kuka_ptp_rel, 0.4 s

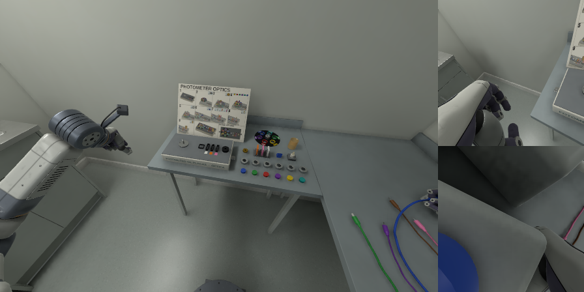R joints 25 59 24 43 36 -88 131, 413 -816 40, 71 -10 -70, -71 -5 -71, 0, tips 18 37 106, 18 60 107, 7 45 63, -10 43 56, -22 42 51. L joints 35 57 -19 123 40 -99 79, 533 341 197, 19 -21 -96, -75 -67 0, 13, tips 17 -27 106, 17 -67 108, 7 -44 74, -10 -40 66, -21 -39 59. Torso joints 714. Base. Head 0 43. Camera 134 -2 581, 73 0 -68, 0 -100 0

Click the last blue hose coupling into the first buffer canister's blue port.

R: PTP_REL {A1 1.78, A2 0.32, A3 -1.16, A4 -1.93, A5 -0.32, A6 0.76, A7 -1.07}
R: GRIP(0.0)
L: PTP_REL {A1 0.23, A2 -0.18, A3 -0.20, A4 -0.01, A5 -0.13, A6 -0.19, A7 0.02}
